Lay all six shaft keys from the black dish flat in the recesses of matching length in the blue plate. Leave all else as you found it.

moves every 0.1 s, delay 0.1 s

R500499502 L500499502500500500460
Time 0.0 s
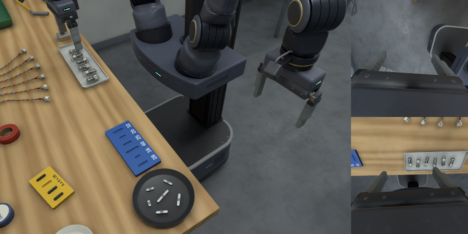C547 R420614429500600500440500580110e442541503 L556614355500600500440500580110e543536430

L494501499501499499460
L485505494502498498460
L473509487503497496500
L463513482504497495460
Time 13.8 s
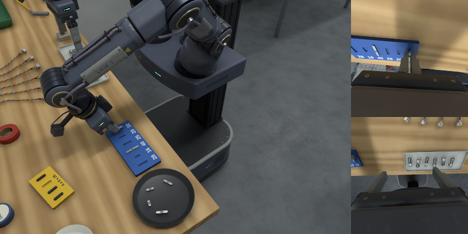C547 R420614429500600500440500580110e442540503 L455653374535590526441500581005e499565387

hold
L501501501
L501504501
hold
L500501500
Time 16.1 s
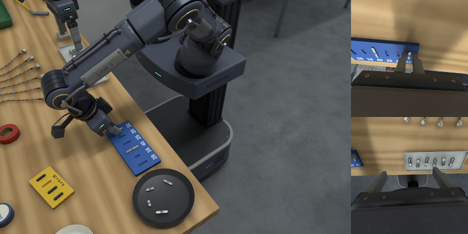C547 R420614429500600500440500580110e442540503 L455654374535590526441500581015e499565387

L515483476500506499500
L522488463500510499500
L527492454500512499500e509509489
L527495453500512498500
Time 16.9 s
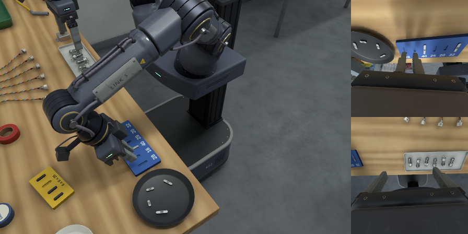C547 R420614429500600500440500580110e442541503 L473648342544588516466500594015e504571380

L527502454500513498500
L527503455500512499500
L523504460500510499500
L520505466499509499500
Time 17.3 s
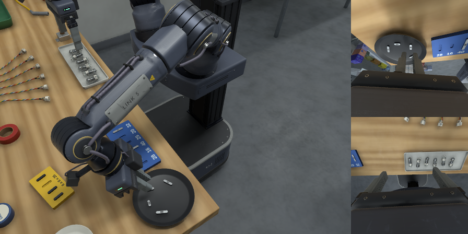C547 R420614429500600500440500580110e442541503 L485649323548587509482499598015e505578375

L513506477499507499500
L508506486499504499500
L503503495
L502500499
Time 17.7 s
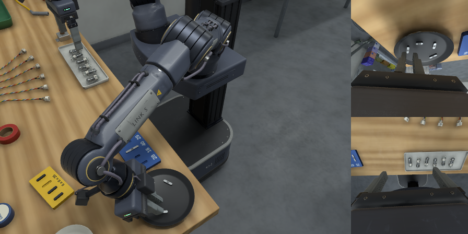C547 R420614429500600500440500580110e442541503 L490652313550586505490500600015e504583373

hold
hold
L500503501500501500500
L500506501
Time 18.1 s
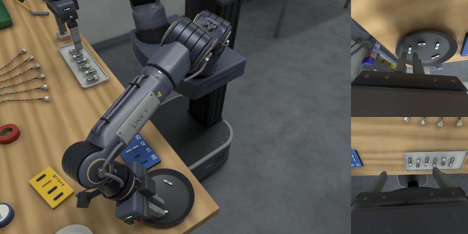C547 R420614429500600500440500580110e442541503 L490652313550586505490500600015e504582373

L500507502
L500505502
L500503502
hold
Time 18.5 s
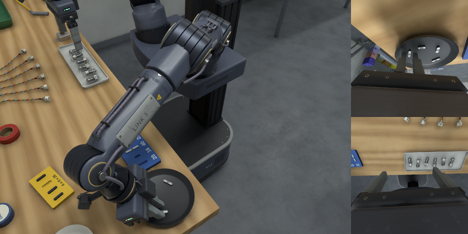C547 R420614429500600500440500580110e442541503 L490655313550586504491500600015e504583373

hold
L500499501500500500485
hold
hold
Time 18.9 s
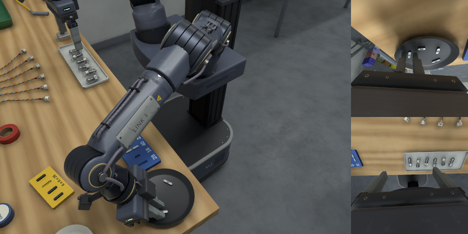C547 R420614429500600500440500580110e442541503 L490656313550586505491500600015e504584373

hold
hold
hold
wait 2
L500489504500499500500
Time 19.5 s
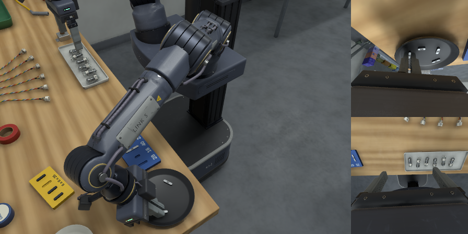C547 R420614429500600500440500580110e442541503 L490655313550586505491500600005e504584373

L497480509500496500500
L492479521500490500500
L488484533500485500500e503487506
L485490539500483500500
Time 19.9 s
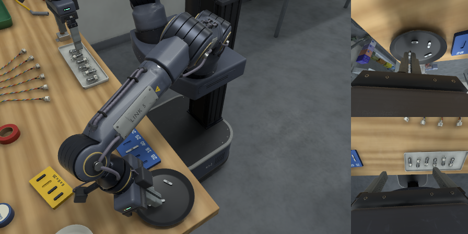C547 R420614429500600500440500580110e442541503 L487648321549586511479500598005e505578375

L484494540500482500500
L483500541500481500500
L484503540501482500500
L486505536501484500500
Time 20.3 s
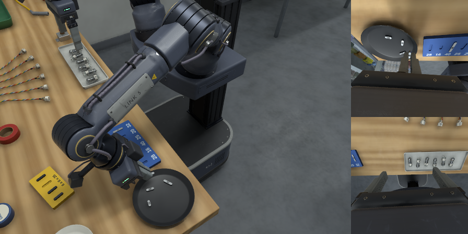C547 R420614429500600500440500580110e442541503 L481648336546586521457501590005e505574377

L489507529500486501500
L493510520500490501500
L496510511
L498506505500498500500
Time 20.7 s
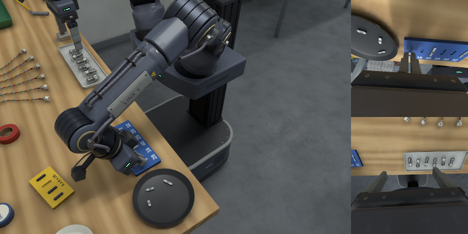C547 R420614429500600500440500580110e442541503 L476652346541586529442500581005e506572379

hold
hold
hold
L501502502
L501504502
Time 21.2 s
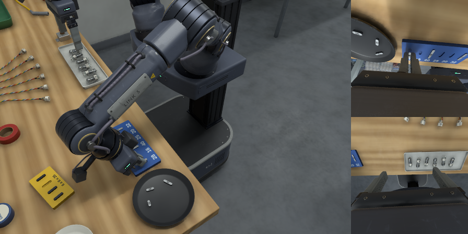C547 R420614429500600500440500580110e442541503 L476653346541587529441500581005e506572379

L500503502
L500501501
L499500501
hold
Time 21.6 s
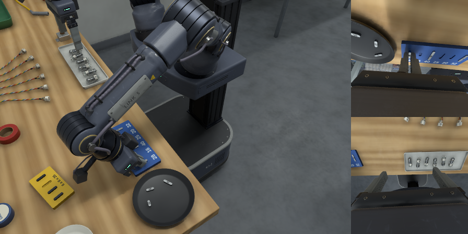C547 R420614429500600500440500580110e442541503 L476654346541586529441500581005e505573378

L500501502
L501501502
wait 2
L500499501500500500510
hold
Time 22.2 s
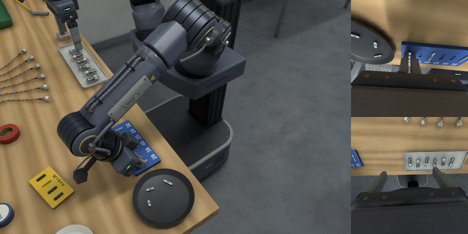C547 R420614429500600500440500580110e442541503 L476655347541586529441500581005e505573378

L500498501
hold
hold
hold
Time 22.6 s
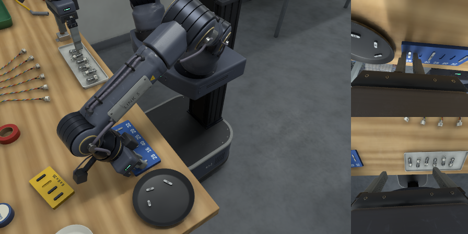C547 R420614429500600500440500580110e442541503 L476654347541586529441500581015e505573378

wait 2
L502491500500502500500
L503484499500505500500
L505484497500511500500
L508489495500516500500
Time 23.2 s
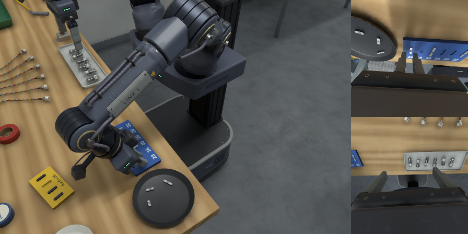C547 R420614429500600500440500580110e442541503 L477651346542586528445500584015e506571379

L510492493500519500500
L510494493500519500500
L510496493499519500500
L510498493499519500500e508494502
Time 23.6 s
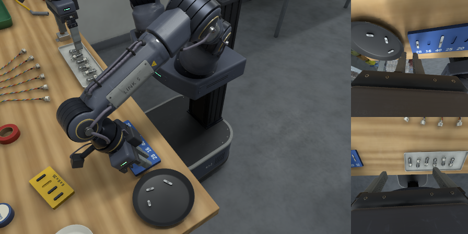C547 R420614429500600500440500580110e442541503 L481648342548587514473500596015e508567382

L510498493500519500500
L511499493500519500500
L511499493500519500500
L510500494500518500500
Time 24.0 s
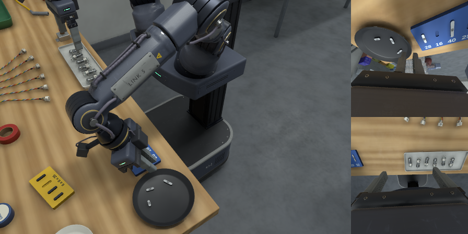C547 R420614429500600500440500580110e442541503 L485648339550587502496500600015e511565383

L510501493500519500500
L510501493499519500500
L510501493499519500500
L509502494500518500500
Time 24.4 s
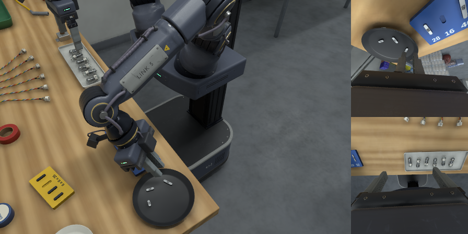C547 R420614429500600500440500580110e442541503 L490649336548587486527500596015e516560385

L508504494500516500500
L507505495500514500500
L506505497499510500500
L504504499499507500500
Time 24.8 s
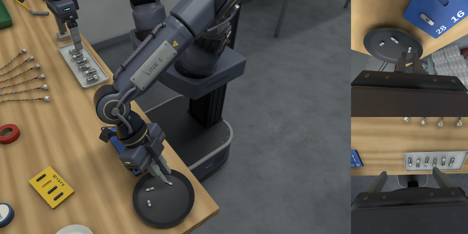C547 R420614429500600500440500580110e442541503 L493651333545587478545499589015e519559386

hold
L500500501
hold
L500499501
L500500501
L501503501
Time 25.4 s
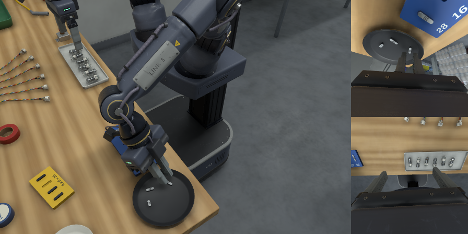C547 R420614429500600500440500580110e442541503 L493652333544586476549500587015e520558387

L502506501
L501506501
L501505501
L500503501
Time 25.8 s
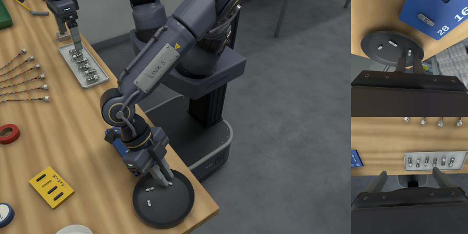C547 R420614429500600500440500580110e442541503 L493655333544586476548500587015e520560386

hold
hold
L500499501500500500485
hold
hold
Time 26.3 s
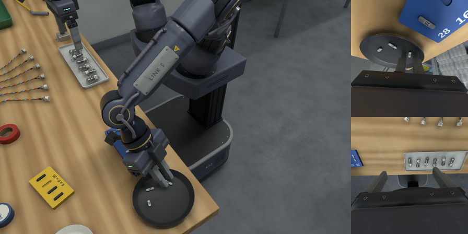C547 R420614429500600500440500580110e442541503 L493655333544586476548500588015e519560385

hold
hold
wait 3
L499490503500498500500
L496482506500495500500
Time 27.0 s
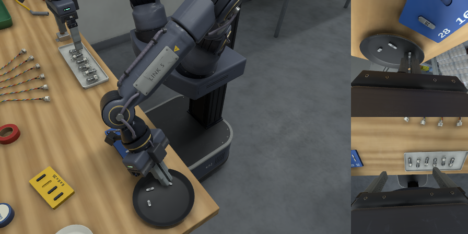C547 R420614429500600500440500580110e442541503 L493655333544586476548500588005e519560386

L491481512500489500500
L486486516500484500500
L483491519500482500500e488506496
L482493520500481500500
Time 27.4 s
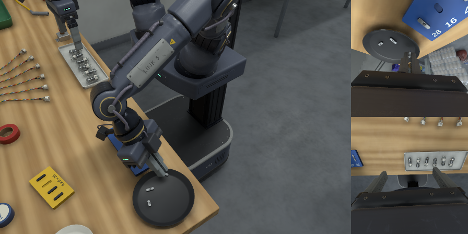C547 R420614429500600500440500580110e442541503 L489649337547587484532500595005e516559386

L483495520500480500500
L483497519500481500500
L484498519500481500500
L483499520500481500500
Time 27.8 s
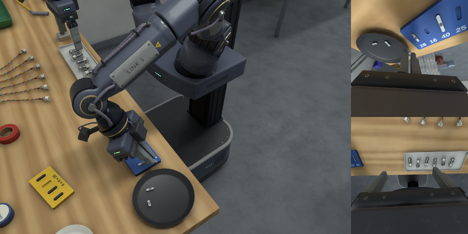C547 R420614429500600500440500580110e442541503 L482647345550587497505500600005e511562385

L484500519500481500500
L483500519500481500500
L483501520500481500500
L483502520500481500500
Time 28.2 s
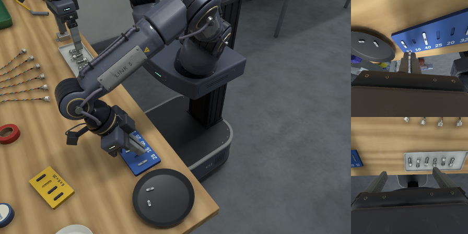C547 R420614429500600500440500580110e442540503 L474647353549586511477500597005e505564384

L484503519500481500500
L484504519501482500500
L485505517500483501500
L487506514500486501500
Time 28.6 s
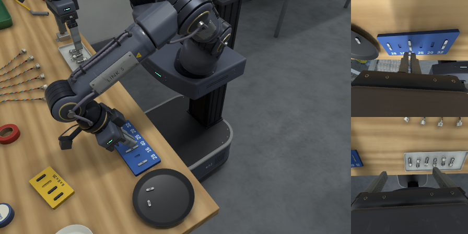C547 R420614429500600500440500580110e442540503 L467649360545586524452500588005e502566384

L492507511500490500500
L495508507500494500500
hold
L500502502
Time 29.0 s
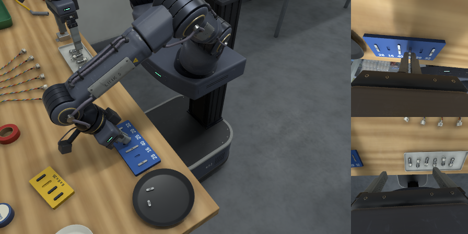C547 R420614429500600500440500580110e442540503 L464652364541586529441500581005e501568383

hold
hold
L500501501
L501503501
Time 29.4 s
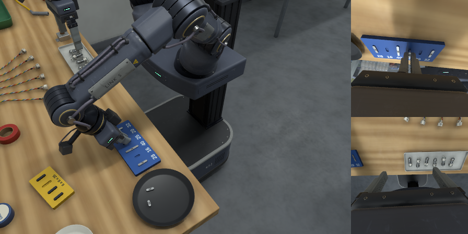C547 R420614429500600500440500580110e442540503 L464653364541586529441500581005e501568383

L501503501
L500502500
hold
hold
